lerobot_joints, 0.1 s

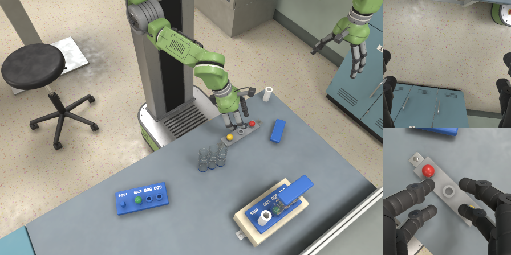R joints -4 -12 25 86 44 -92 77, 509 -97 78, 34 31 -89, 69 -73 1, 27, tips 18 -21 147, 18 22 147, -18 22 147, -18 -21 146. L joints 6 10 45 56 127 141 124, 574 240 206, 3 -2 -100, -100 -7 -3, 126, tips 18 74 147, 18 -74 147, -18 -74 147, -18 74 147. Torso joints 828. Camera 863 -557 867, -45 33 -83, 59 81 0
{"right_j1.pos": -3.8, "right_j2.pos": -12.3, "right_j3.pos": 24.6, "right_j4.pos": 86.1, "right_j5.pos": 44.2, "right_j6.pos": -91.7, "right_j7.pos": 76.8, "right_grip.pos": 21, "right_thumb_x.pos": 18.4, "right_thumb_y.pos": -21.4, "right_thumb_z.pos": 146.8, "right_index_x.pos": 18.4, "right_index_y.pos": 21.7, "right_index_z.pos": 146.8, "right_middle_x.pos": -18.4, "right_middle_y.pos": 21.6, "right_middle_z.pos": 146.6, "right_ring_x.pos": -18.4, "right_ring_y.pos": -21.4, "right_ring_z.pos": 146.2, "left_j1.pos": 5.7, "left_j2.pos": 10.4, "left_j3.pos": 44.5, "left_j4.pos": 56.3, "left_j5.pos": 126.7, "left_j6.pos": 141.2, "left_j7.pos": 123.8, "left_grip.pos": 100, "left_thumb_x.pos": 18.4, "left_thumb_y.pos": 74.0, "left_thumb_z.pos": 146.6, "left_index_x.pos": 18.4, "left_index_y.pos": -74.1, "left_index_z.pos": 146.5, "left_middle_x.pos": -18.4, "left_middle_y.pos": -74.1, "left_middle_z.pos": 146.5, "left_ring_x.pos": -18.4, "left_ring_y.pos": 74.1, "left_ring_z.pos": 146.5, "t1.pos": 828.3}

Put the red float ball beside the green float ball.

{"right_j1.pos": -9.1, "right_j2.pos": -6.8, "right_j3.pos": 23.5, "right_j4.pos": 80.3, "right_j5.pos": 44.2, "right_j6.pos": -90.0, "right_j7.pos": 76.1, "right_grip.pos": 22, "right_thumb_x.pos": 18.4, "right_thumb_y.pos": -20.6, "right_thumb_z.pos": 146.7, "right_index_x.pos": 18.4, "right_index_y.pos": 21.8, "right_index_z.pos": 146.8, "right_middle_x.pos": -18.4, "right_middle_y.pos": 21.6, "right_middle_z.pos": 146.4, "right_ring_x.pos": -18.4, "right_ring_y.pos": -21.1, "right_ring_z.pos": 146.2, "left_j1.pos": 5.7, "left_j2.pos": 10.3, "left_j3.pos": 44.6, "left_j4.pos": 56.4, "left_j5.pos": 126.7, "left_j6.pos": 141.3, "left_j7.pos": 123.7, "left_grip.pos": 100, "left_thumb_x.pos": 18.4, "left_thumb_y.pos": 74.0, "left_thumb_z.pos": 146.6, "left_index_x.pos": 18.4, "left_index_y.pos": -74.1, "left_index_z.pos": 146.5, "left_middle_x.pos": -18.4, "left_middle_y.pos": -74.1, "left_middle_z.pos": 146.5, "left_ring_x.pos": -18.4, "left_ring_y.pos": 74.1, "left_ring_z.pos": 146.5, "t1.pos": 828.3}
